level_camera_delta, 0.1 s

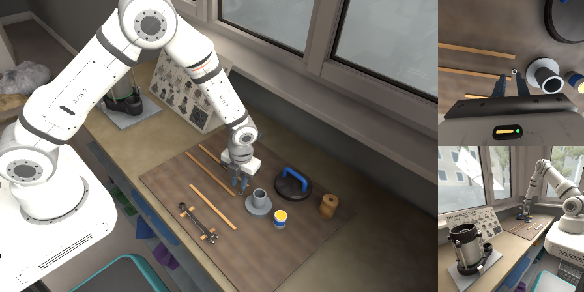R 58 751 632, 0 100 1, 81 0 -58, 22. Base. Camera 809, 0 68 73, 100 1 0

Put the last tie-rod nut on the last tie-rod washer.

R507505496500500499500 B500500500
